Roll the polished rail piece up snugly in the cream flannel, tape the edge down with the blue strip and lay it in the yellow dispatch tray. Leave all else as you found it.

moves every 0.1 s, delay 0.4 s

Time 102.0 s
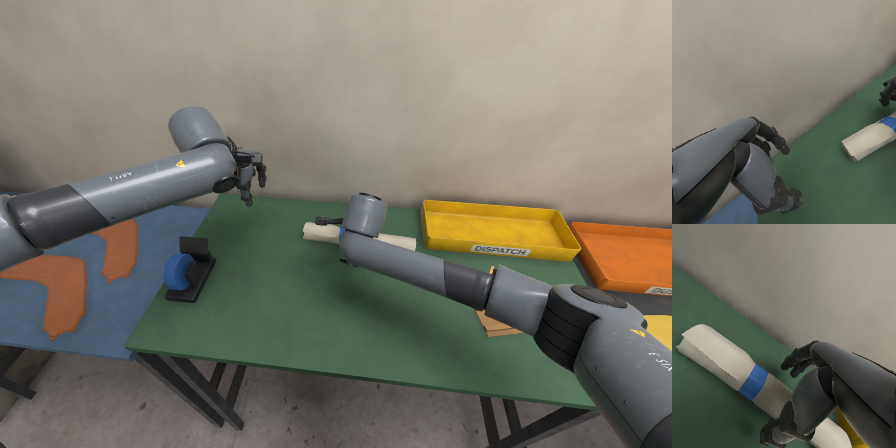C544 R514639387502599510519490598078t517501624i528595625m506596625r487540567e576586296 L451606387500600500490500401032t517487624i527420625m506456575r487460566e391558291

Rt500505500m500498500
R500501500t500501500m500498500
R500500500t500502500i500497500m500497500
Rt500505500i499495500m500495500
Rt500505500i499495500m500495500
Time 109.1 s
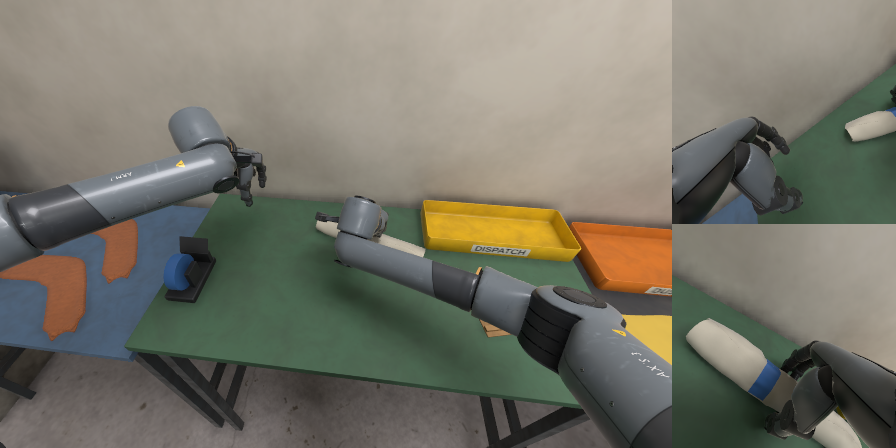C544 R519644386503600506541493591054t517513624i527583625m506583624r487540566e572588297 L451606387500600500490500401032t517487624i527420625m506456575r487460566e391558291

Rt500504500i500495500m500495500
Rm500495500
Rt500504500i500495500m500495500
Rt500504500i500495500m500495500
Rt500504500i500495500m500495500
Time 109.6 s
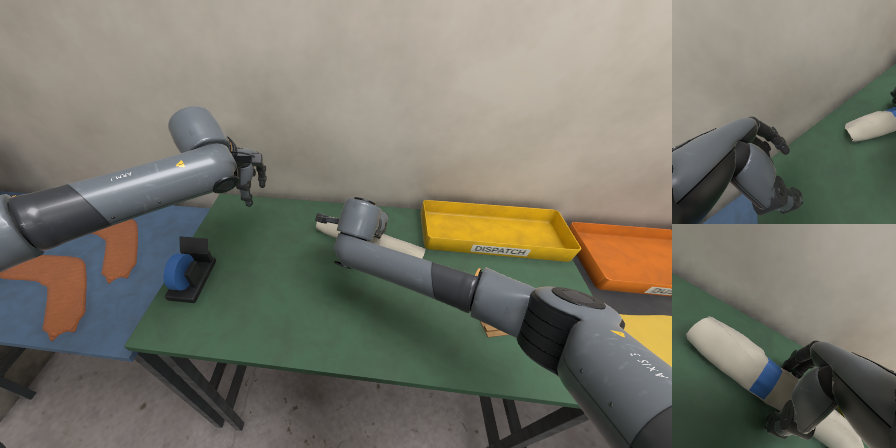C544 R519644386503600506541493591051t517513624i527581625m506581625r487540567e572588296 L451606387500600500490500401032t517487624i527420625m506456575r487460566e391558291

Rt500504500i499494500m500494500
Rt500504500i499494500m500495500
Rt500504500i499494500m500494500
Rt500505500i499493500m500494500
Rt500501499i499493499m500493499
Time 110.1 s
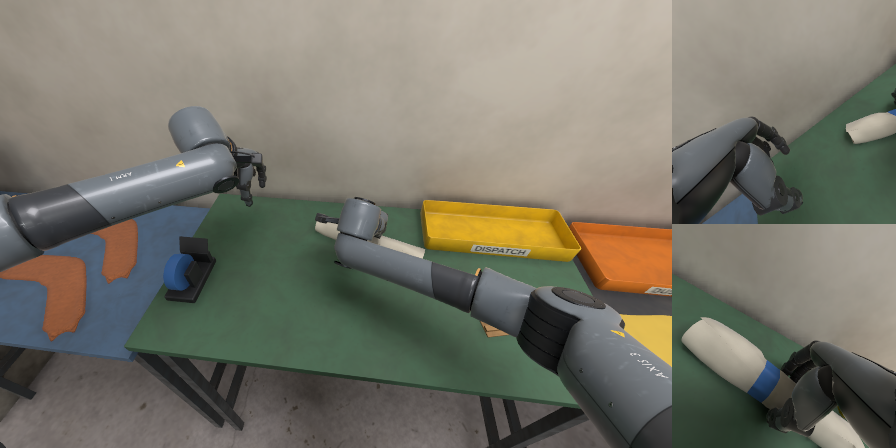C544 R519644386503600506541493591039t517519624i526574625m506574625r487540567e572588296 L451606387500600500490500401032t517487624i527420625m506456575r487460566e391558291

Ri499492499m500493499
Ri500496499m500492499
Rt500503500m500493499
Rt500503500m500493499
Rt501510499i500495499m500495498r500500499
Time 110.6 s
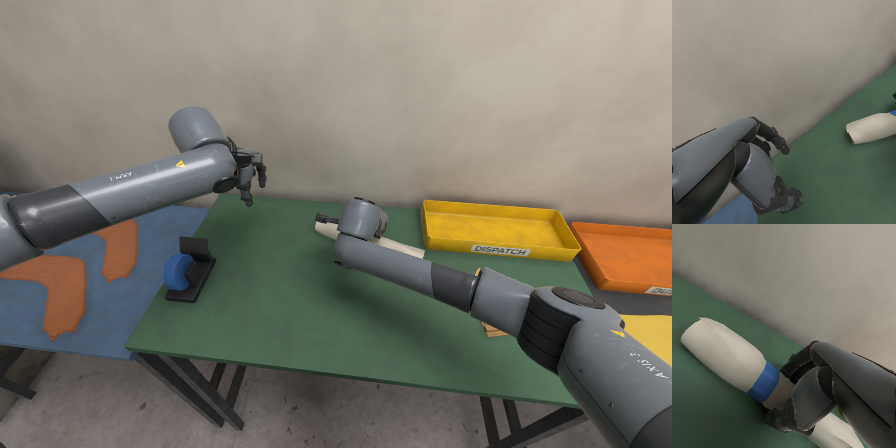C544 R519644386503600506541493591036t517516624i526569625m506569626r487540567e572588296 L451606387500600500490500401032t517487624i527420625m506456575r487460566e391558291

Rt501519497i499491498m500491496r500500497
Rt502526495i499488497m500488495
Rm500488495r500500497
Rr500500497
Ri499488497r500500497
